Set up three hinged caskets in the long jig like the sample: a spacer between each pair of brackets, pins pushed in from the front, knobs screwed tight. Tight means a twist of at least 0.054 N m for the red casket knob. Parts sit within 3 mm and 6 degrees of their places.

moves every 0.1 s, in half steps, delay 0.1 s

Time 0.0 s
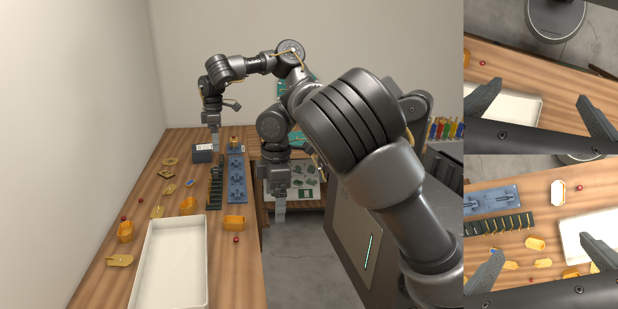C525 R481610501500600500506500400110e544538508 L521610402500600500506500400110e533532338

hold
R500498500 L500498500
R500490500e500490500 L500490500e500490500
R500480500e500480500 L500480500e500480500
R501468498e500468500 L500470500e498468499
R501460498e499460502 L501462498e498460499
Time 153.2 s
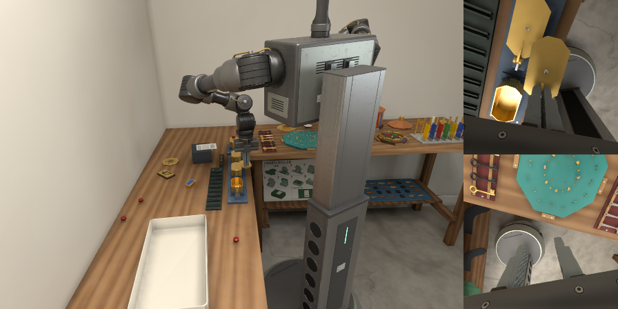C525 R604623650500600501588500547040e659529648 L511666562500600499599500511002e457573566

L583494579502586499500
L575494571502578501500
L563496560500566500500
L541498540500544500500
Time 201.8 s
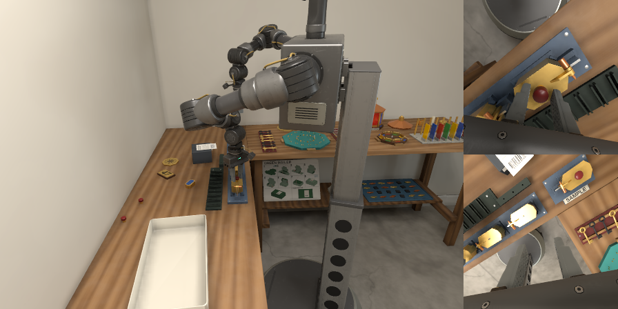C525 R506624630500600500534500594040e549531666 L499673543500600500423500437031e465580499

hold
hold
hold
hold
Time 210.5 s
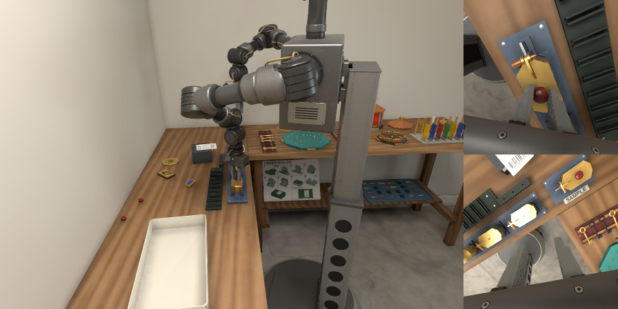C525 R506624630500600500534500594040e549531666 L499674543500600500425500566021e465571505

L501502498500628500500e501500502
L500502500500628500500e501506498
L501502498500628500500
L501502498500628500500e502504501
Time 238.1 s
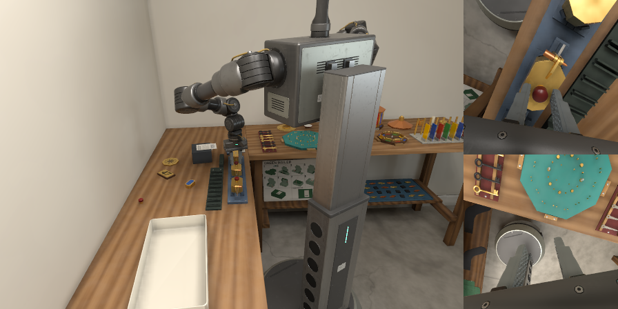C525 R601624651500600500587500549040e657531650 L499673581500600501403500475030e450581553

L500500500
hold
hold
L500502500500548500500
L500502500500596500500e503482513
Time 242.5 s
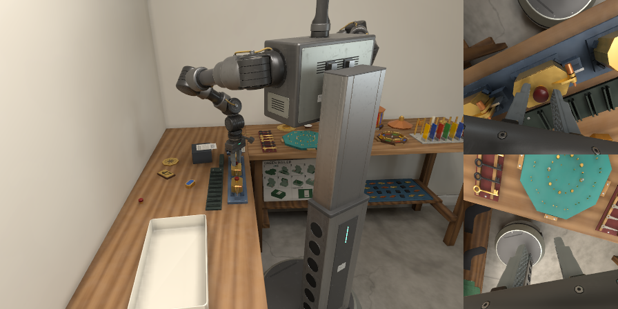C525 R601624651500600500587500549040e657531650 L499673581500600500439500421031e454564565

L498502499500396500500
L500500500502374501500
L500500500500368500500
L500500500500368500500
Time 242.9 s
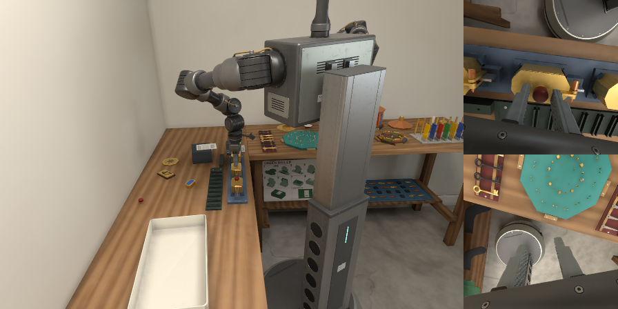C525 R601624651500600500587500549040e657531650 L499673581500600500499500400031e452568563

L500502500500368500500e495522486
L500500500500368500500
L500500500500368500500
L500500500500368500500
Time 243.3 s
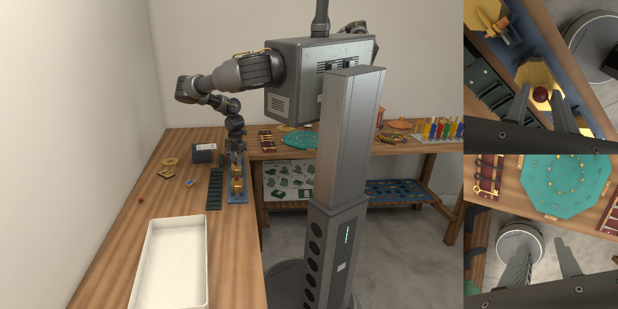C525 R601624651500600500587500549040e657531650 L499673581500600500575500434031e451572560

L500500500500368500500
L500500500500370500500
L500500500500368500500
L500500500499368502500e501520490
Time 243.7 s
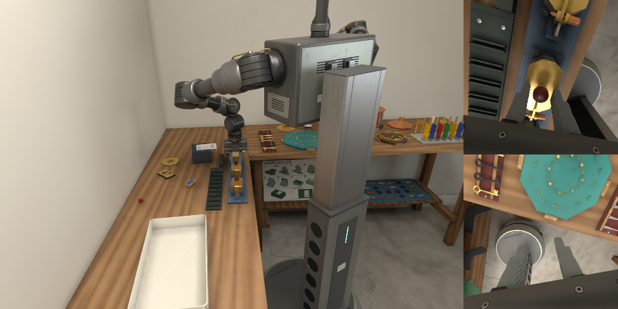C525 R601624651500600500587500549040e657531650 L499673581500600500599500513031e450577556

L500500500499368502500
L501500498500368500500e500500500
L501500498500370500500
L500498500500368500500e498498499
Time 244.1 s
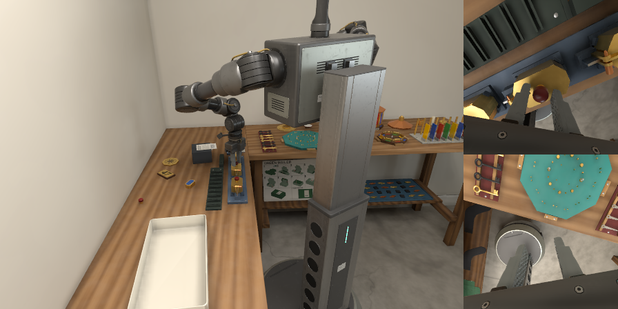C525 R601624651500600500587500549040e657531650 L499673581500600500556500583031e450580554

L502500501500368500500e501498502
L500500500500368500500
L500500500500368500500e500500500
L501500498500368500500e499496502
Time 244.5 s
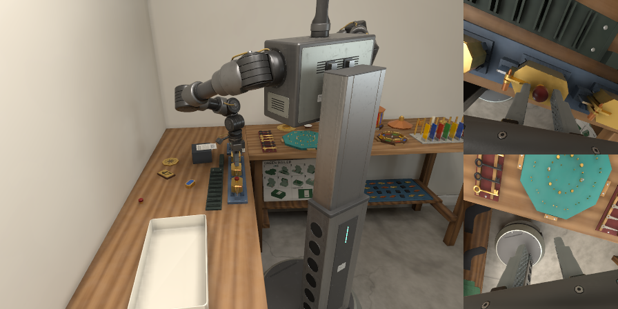C525 R601624651500600500587500549040e657531650 L499673581500600500474500597031e450580554

L498500499500368500500
L500500500500368500500e500500500
L500500500500366500500e499498502
L500498500500368500500
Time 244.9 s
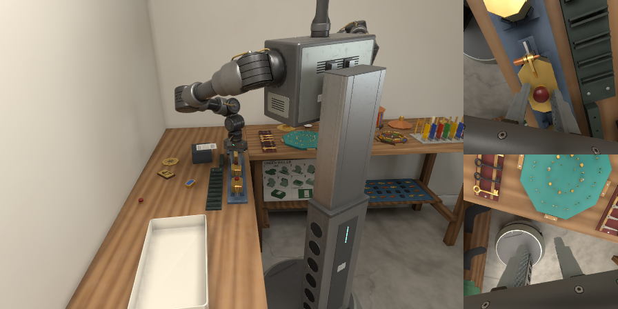C525 R601624651500600500587500549040e657531650 L499673581500600500410500544031e450580554

L500500500500380500500
L501500498500410500500
L500500500500444500486e501504498
L500500500500474500500
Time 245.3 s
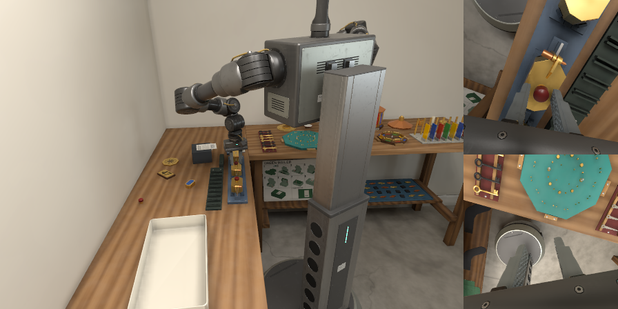C525 R601624651500600500587500549040e657531650 L499673581500600500403500476031e450582553

hold
L500500500
L500500500500518500500
L501500498500560500500
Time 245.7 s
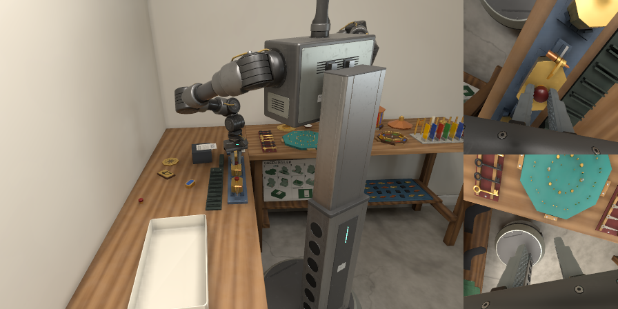C525 R601624651500600500587500549040e657531650 L499673581500600500405500469021e450582553

L501502498500600500500
L500502500500622500500
L500502500500626500500e502478515
L500502500500628500500
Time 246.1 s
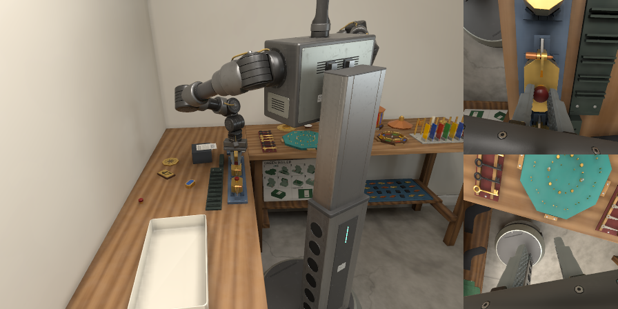C525 R601624651500600500587500549040e657531650 L499673581500600500405500530021e450580554

L500502500500630500500
L500502500500628500500e506476518
L500502500500628500500
L500502500500628500500
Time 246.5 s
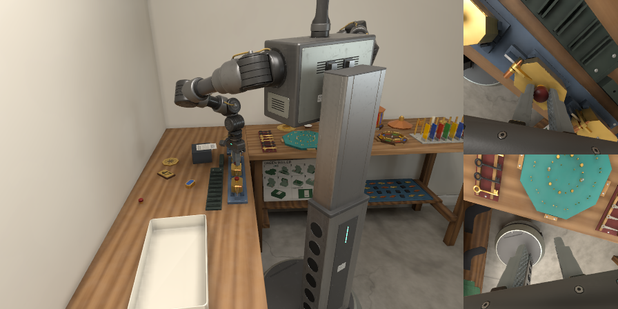C525 R601624651500600500587500549040e657531650 L499673581500600500449500586021e450575557

L500502500500628500500
L500502500500628500500e508476518
L500502500500628500500
L500502500500628500500
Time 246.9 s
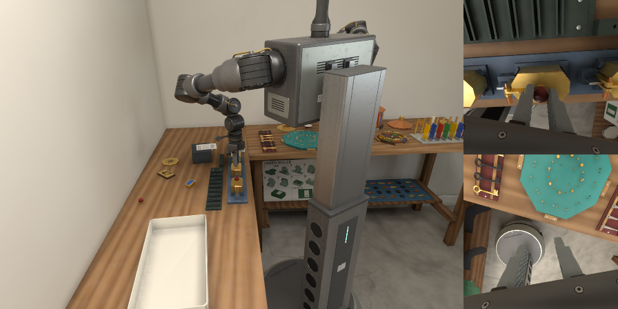C525 R601624651500600500587500549040e657531650 L499673581500600500538500592021e451571560

L500502500502628501500
L500502500502626501500
L500502500500628500500e504490507
L500502500500628500500
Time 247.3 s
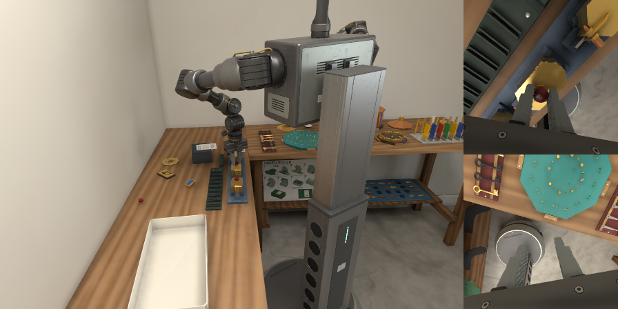C525 R601624651500600500587500549040e657531650 L499673581500600500590500544021e453567563

L500502500500628500500e500500500
L500502500500628500500
L500502500500628500500e501506498
L500502500500628500500e499504498
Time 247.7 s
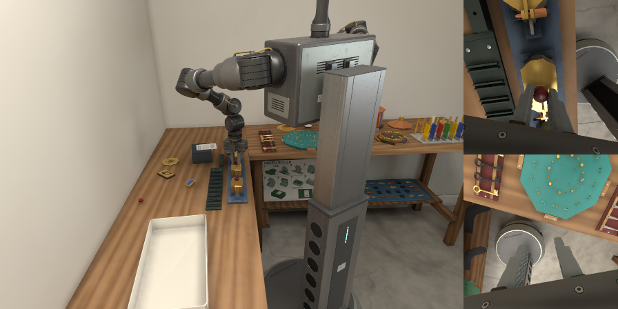C525 R601624651500600500587500549040e657531650 L499673581500600500589500454021e453566564

L500502500500628500500
L500502500500628500500e501506498
L500502500500628500500
L500502500500626500500e498512493
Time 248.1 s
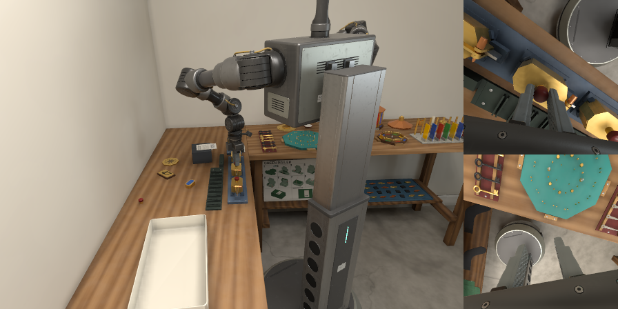C525 R601623651500600500587500549040e657531650 L499673581500600500535500406021e453566564

L500502500500628500500
L500502500500628500500
L500502500500612500500
L500502500500568500500
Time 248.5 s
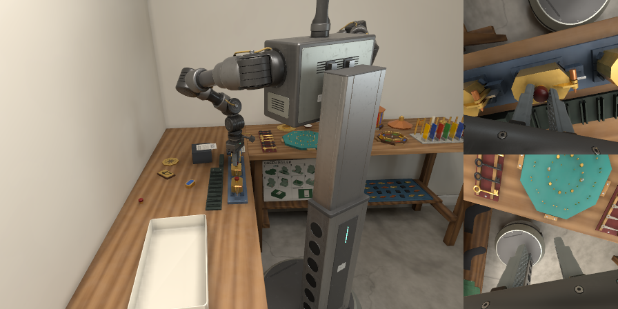C525 R601623651500600500587500549040e657531650 L499673581500600500447500415021e454565564

L500502500500528500500
hold
hold
L500500500500500500500
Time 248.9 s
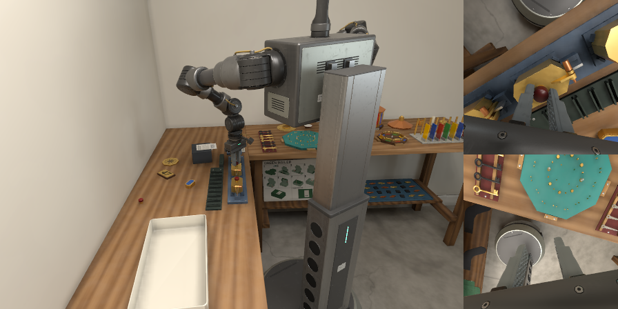C525 R601624651500600500587500549040e657531650 L499673581500600500430500428021e454564566

hold
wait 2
L500500500500500500510
hold
hold
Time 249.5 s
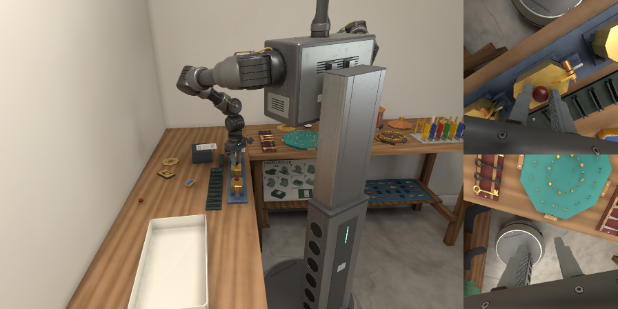C525 R601624651500600500587500549040e657531650 L499673581500600500430500428031e454564566

hold
L500500500500498500500
L500500500500468500500
L500500500500422500500
L498500499500384500500
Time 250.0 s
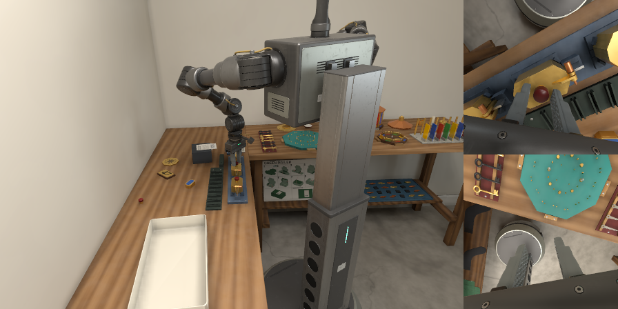C525 R601624651500600500587500549040e657531650 L499673581500600500434500425031e454564565

L498500499502368501500
L499502498500366500500
L501502498500364500500
L500500500500366500500e494524484
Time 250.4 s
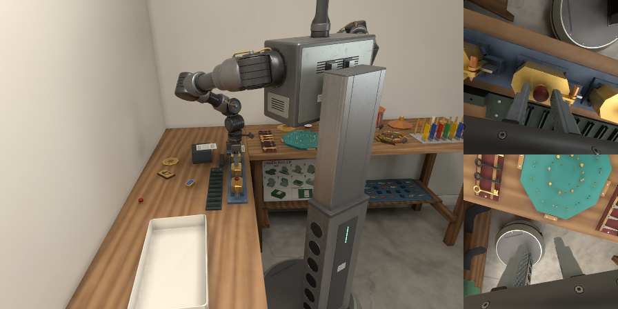C525 R601624651500600500587500549040e657531650 L499674581500600500518500402031e452569562

L500500500500366500500
L500500500502366501500
L501500498500366500500
L500500500500366500500e499522487
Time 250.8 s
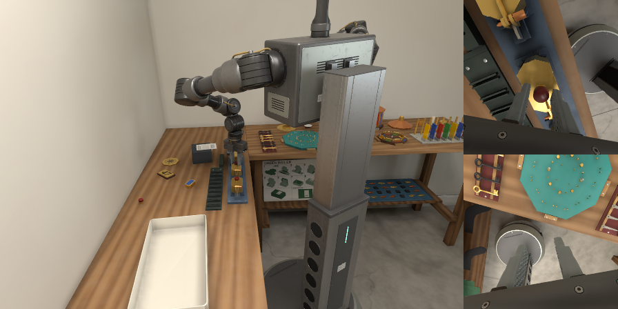C525 R601624651500600500587500549040e657531650 L499674581500600500581500441031e450574558

L500500500500366500500
L500500500500366500500
L500500500500366500500
L500500500500364500500e501518490
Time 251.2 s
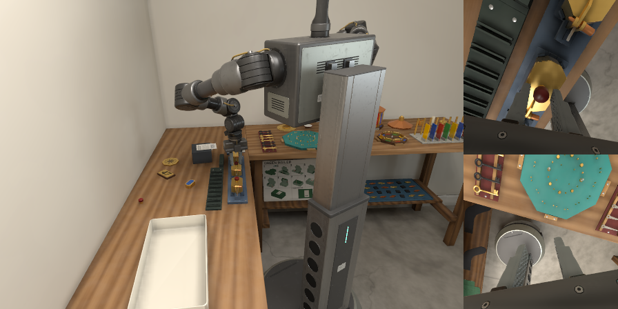C525 R601624651500600500587500549040e657531650 L499673581500600500597500523031e450578555

L501500498500364500500e502502501
L500500500500366500500
L500500500500366500500e501496502
L500500500500366500500e501496504
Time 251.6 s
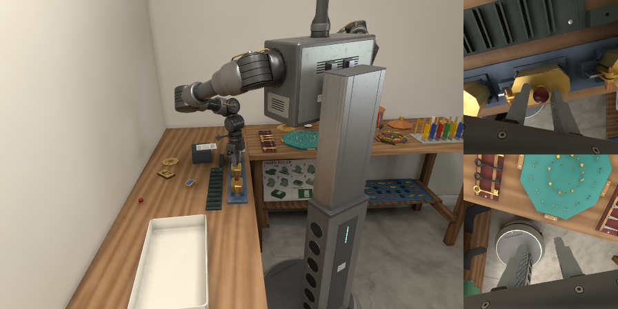C525 R601624651500600500587500549040e657531650 L499674581500600500534500594031e450580554

L500498500500366500500
L502500501500368500500e501498504
L500500500500368500500e501498502
L498500499500366500500
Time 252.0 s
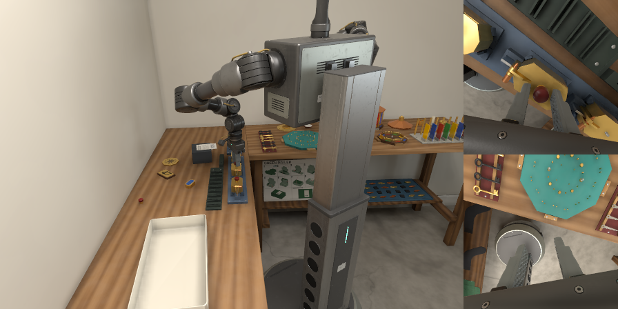C525 R601624651500600500587500549040e657531650 L499674581500600500450500587031e450581554

L501500498500364500500e500500500
L501500498500366500500
L499498502500366500500e501504498
L500500500501386498500
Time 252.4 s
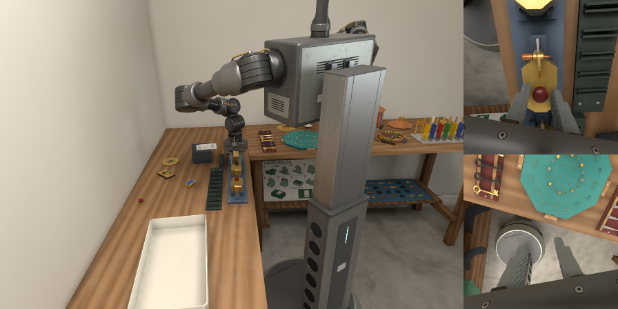C525 R601624651500600500587500549040e657531650 L499673581499600500404499528031e450580554

L500500500500418500486
L501502498500454500500
L500500500
hold
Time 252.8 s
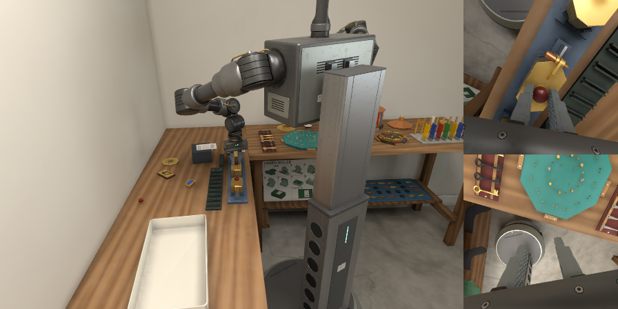C525 R601624651500600500587500549040e657531650 L499674581500600500405500469021e450583553

hold
L500500500500528500500
L500500500500574500500e499484510
L500500500500610500500
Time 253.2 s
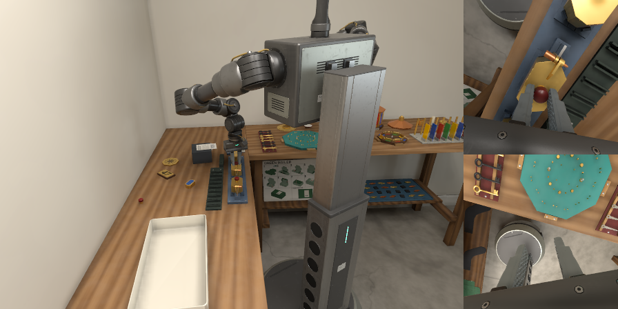C525 R601624651500600500587500549040e657531650 L499674581500600500404500473021e450583553

L500500500500624500500
L500500500500626500500e502478515
L500502500500628500500
L500502500500628500500
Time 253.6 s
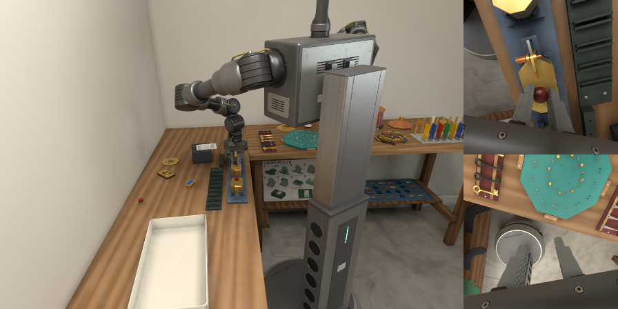C525 R601624651500600500587500549040e657531650 L499674581500600500416500554021e450579555

L500502500500628500500e504476516
L500502500500628500500
L500502500500628500500
L501502498500628500500
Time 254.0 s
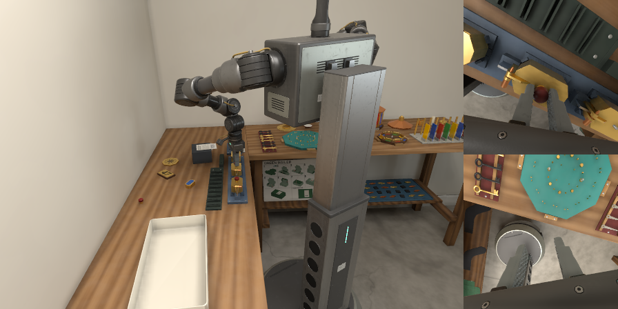C525 R601623651500600500587500549040e657531650 L499674581500600500483500599021e450574558

L501502498499628502500e509476521
L501502498499628502500
L501502498500630500500
L501502498500628500500
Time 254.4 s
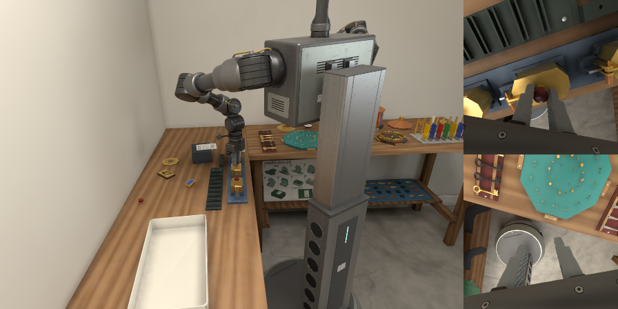C525 R601624651500600500587500549040e657531650 L499674581500600500553500585021e452570561

L500502500500628500500
L500502500500628500500e508490510
L500502500500630500500
L500502500500630500500e500500500
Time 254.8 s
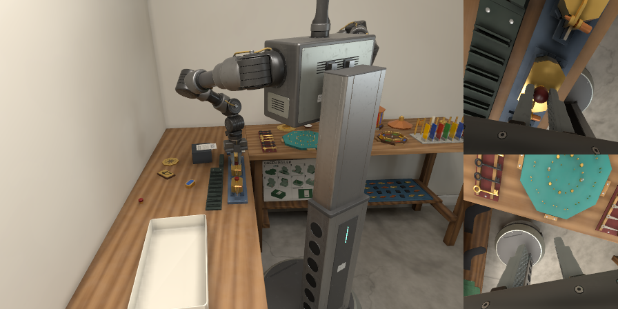C525 R601624651500600500587500549040e657531650 L499674581500600500600500508021e453567563

L500502500499628502500e500502500
L500502500499626502500e499506498
L500502500500628500500e502502501
L498502499500626500500
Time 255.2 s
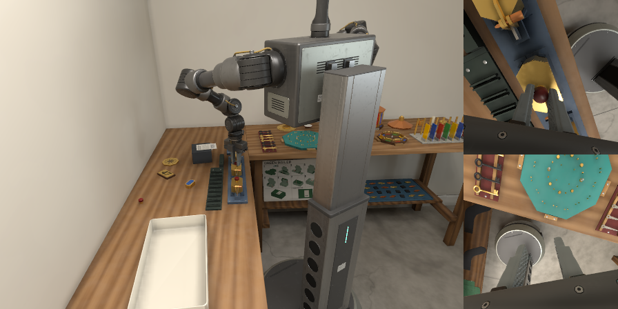C525 R601624651500600500587500549040e657531650 L499674581500600500573500432021e453566564

L498502499500628500500e501504498
L500502500500626500500
L500502500500628500500
L500502500500628500500
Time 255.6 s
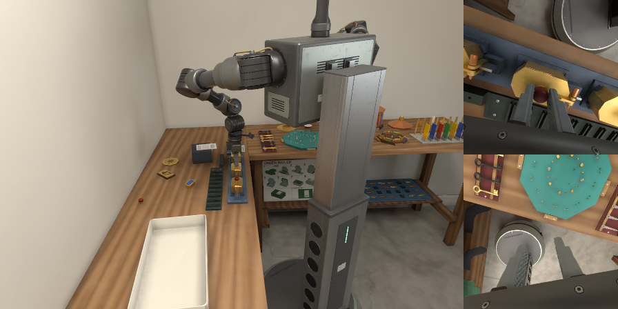C525 R601624651500600500587500549040e657531650 L499674581500600500500500400021e453566564

L500502500500628500500
L500502500500598500500
L500502500500554500500
L500502500500518500500
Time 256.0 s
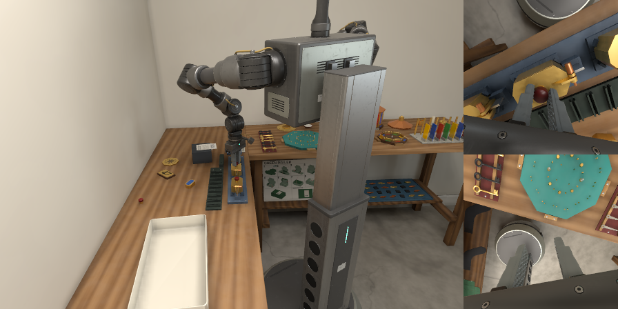C525 R601624651500600500587500549040e657531650 L499674581500600500437500423021e455562567

hold
hold
L500500500
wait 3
L500500500500500500510
hold
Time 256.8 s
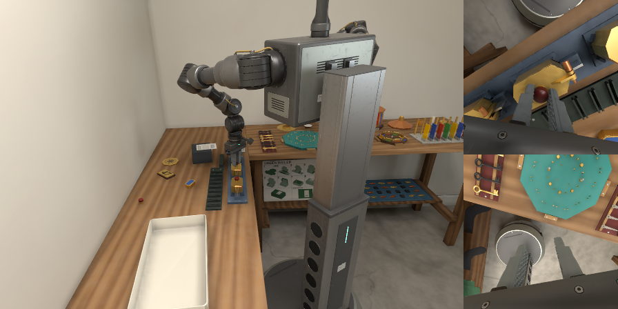C525 R601624651500600500587500549040e657531650 L499674581500600500431500428021e456562567

hold
hold
L500500500500494500500
L500500500500458500500
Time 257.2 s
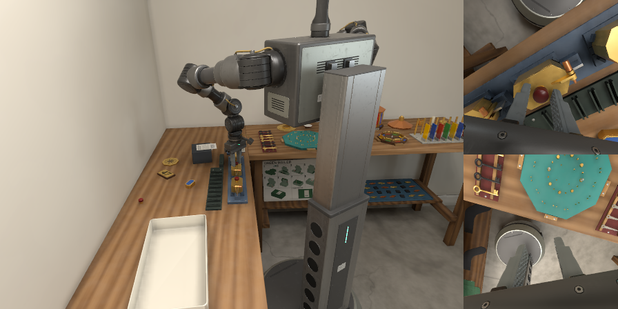C525 R601624651500600500587500549040e657531650 L499674581500600500431500428031e456562567

L500500500500412500500
L500500500500382500500
L500500500500372500500
L498500499500372500500
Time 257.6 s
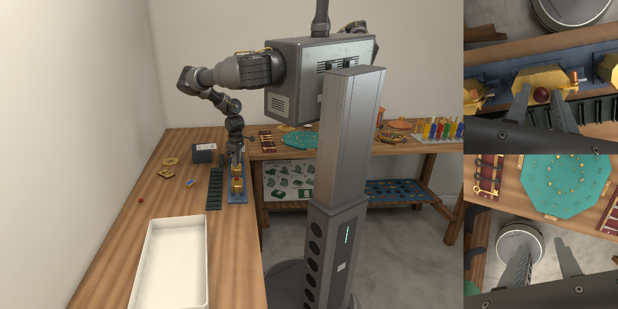C525 R601624651500600500587500549040e657531650 L499674581500600500460500409031e454565565

L500500500500372500500e492524483
L500500500502372501500
L500500500502372501500
L500500500500370500500
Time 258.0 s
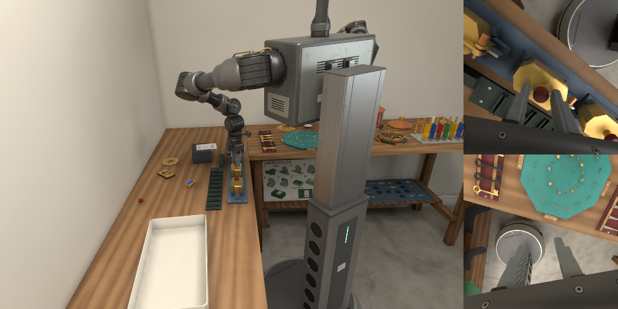C525 R601624651500600500587500549040e657531650 L499674581500600500540500408031e452569561

L500500500500370500500e495522486
L500500500500372500500
L501500498500376500500
L500500500500400500500
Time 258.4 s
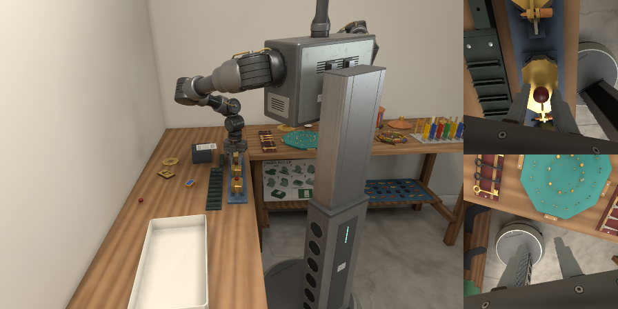C525 R601624651500600500587500549040e657531650 L499674581500600500595500468031e451574558

L500500500500430500486
L500500500500464500500
hold
hold
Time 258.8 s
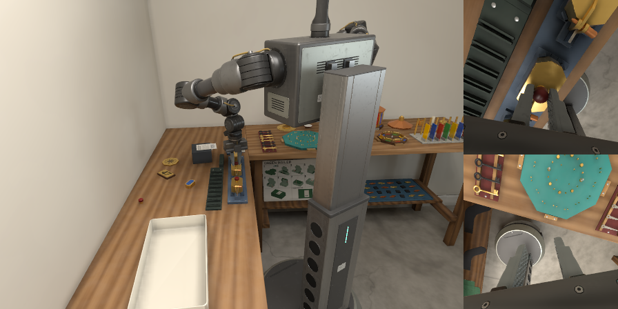C525 R601624651500600500587500549040e657531650 L499674581500600500596500529021e450577556

L501500498500506500500
L501502498500540500500
L500502500500580500500e505482514
L500502500500610500500
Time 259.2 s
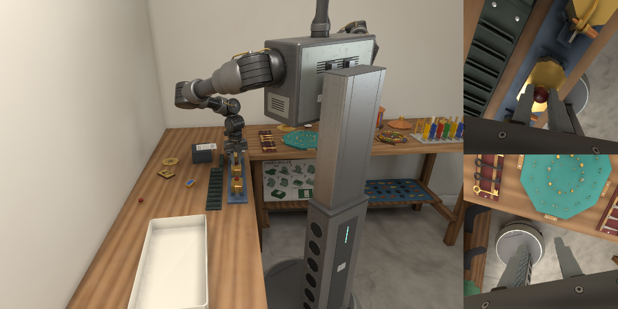C525 R601624651500600500587500549040e657531650 L499674581500600500597500523021e450577556

L500502500500620500500
L500502500500620500500
L500502500500620500500
L500502500500620500500
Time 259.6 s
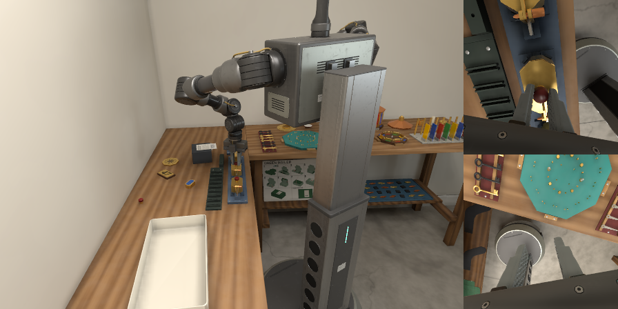C525 R601624651500600500587500549040e657531650 L499674581500600500588500452021e451573559

L500502500500620500500e510474519
L500502500500620500500
L500502500500622500500
L498502499499620502500
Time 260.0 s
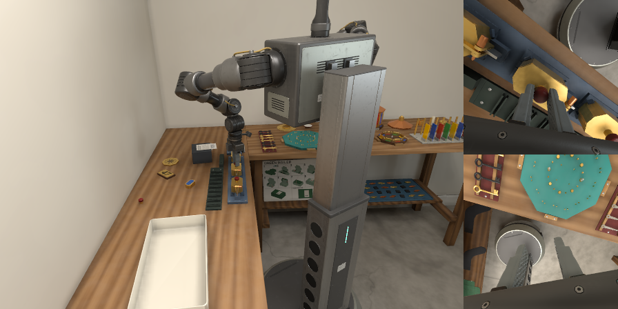C525 R601623651500600500587500549040e657531650 L499674581500600500538500408021e452568562

L498502499499616502500
L498500499500582500500
L500500500
L500500500500510500500
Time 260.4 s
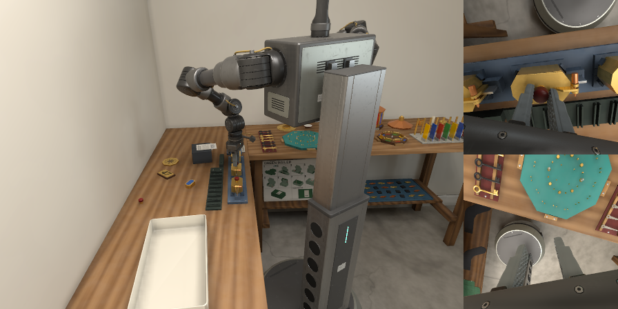C525 R601624651500600500587500549040e657531650 L499674581500600500460500408021e454564565

L500500500500502500500
hold
hold
L500500500500500500510
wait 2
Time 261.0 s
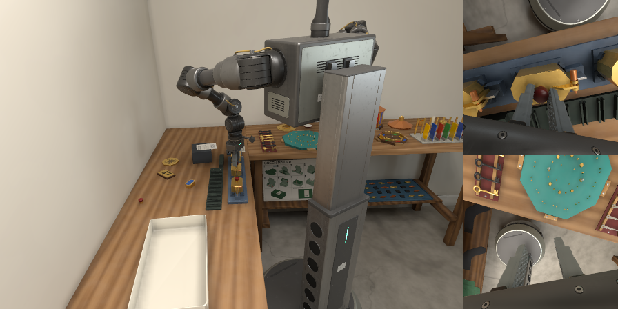C525 R601624651500600500587500549040e657531650 L499674581500600500456500410021e454564565

hold
L500496500
L500484500
L498472499
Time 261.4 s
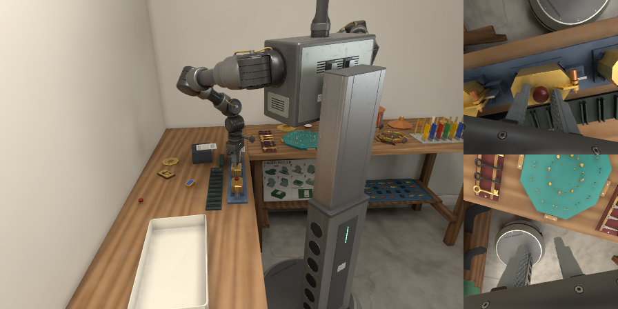C525 R601624651500600500587500549040e657531650 L499674581500600500456500410031e454564565

L497464497500496500500
L487468493500486500500
L472480487500468500500
L456492480500448500507
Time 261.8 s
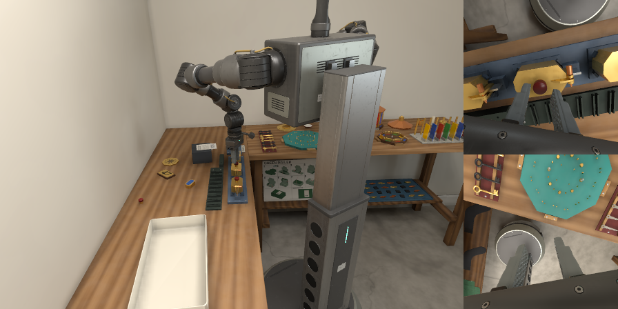C525 R601624651500600500587500549040e657531650 L498668580500600500459500409031e453560565

L439500472500430500500
L428500467500418500500
L425502462500412500500
L425500462500410500500
